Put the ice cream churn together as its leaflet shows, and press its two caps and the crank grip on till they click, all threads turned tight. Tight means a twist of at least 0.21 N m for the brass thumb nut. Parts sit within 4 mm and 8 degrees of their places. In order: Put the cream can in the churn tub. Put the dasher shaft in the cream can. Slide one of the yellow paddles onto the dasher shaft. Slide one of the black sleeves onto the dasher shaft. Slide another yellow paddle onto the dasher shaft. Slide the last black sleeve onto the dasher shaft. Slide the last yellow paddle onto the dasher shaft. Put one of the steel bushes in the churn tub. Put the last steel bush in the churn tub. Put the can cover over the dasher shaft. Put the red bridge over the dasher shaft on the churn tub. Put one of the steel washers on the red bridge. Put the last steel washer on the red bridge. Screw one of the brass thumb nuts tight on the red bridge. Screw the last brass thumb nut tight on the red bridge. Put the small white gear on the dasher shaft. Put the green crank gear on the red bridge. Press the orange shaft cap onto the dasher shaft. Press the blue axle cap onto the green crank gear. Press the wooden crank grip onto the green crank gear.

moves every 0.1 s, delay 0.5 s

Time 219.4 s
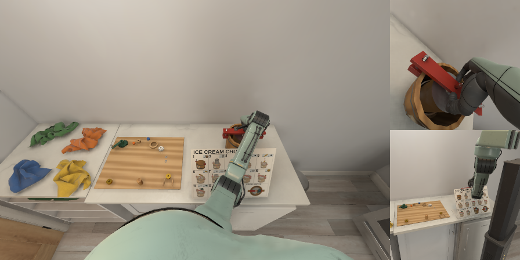C549 R577672399517599501501499600021t522528629i523583631m508554575r487551568e530641298 E475549

R452494489499508502500m500500507r500499507
R447505488499508502500m500500506r500500505
R448509488499508502500r500500503
R448510488500508503500m500500502
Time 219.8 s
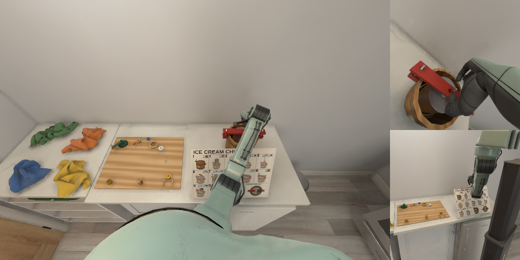C549 R572659398517599501504498600029t522523629i522589631m508553580r487550571e528640299 E475549

R448510489500508503500
R448510488500508502500
R448509488500508502500
R448509489500508502500
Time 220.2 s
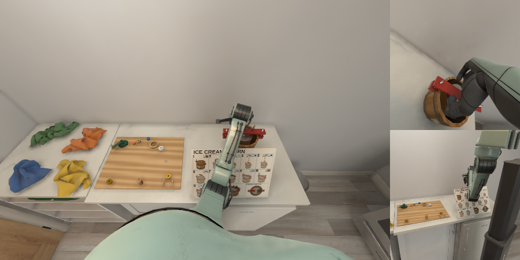C549 R550659393514599499516498599030t521522629i522590630m508552589r487549579e516648295 E475549

R449509489500508502500
R449510488500508503500
R449509488500508503500
R449509488500508502500
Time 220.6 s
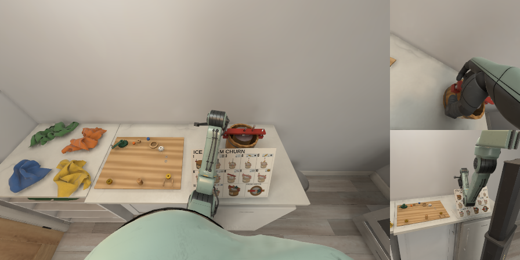C549 R527663388510599499529498596030t521522629i522590630m508552589r487548579e504654287 E475549

R449509488500508502500
R449509488501508502500
R448509489501508502500
R449511489500508502500
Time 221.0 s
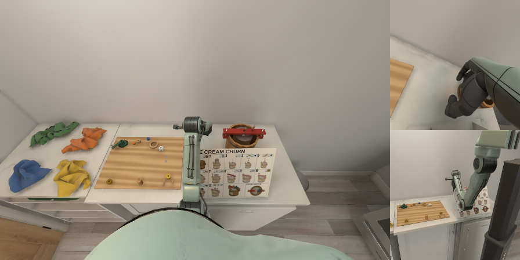C549 R505667382507600499541498591030t521522629i522590630m508552589r487548579e494657282 E475549

R450513488500508502500
R453520489501507502500
R458529490501506502500
R468538492500505502500
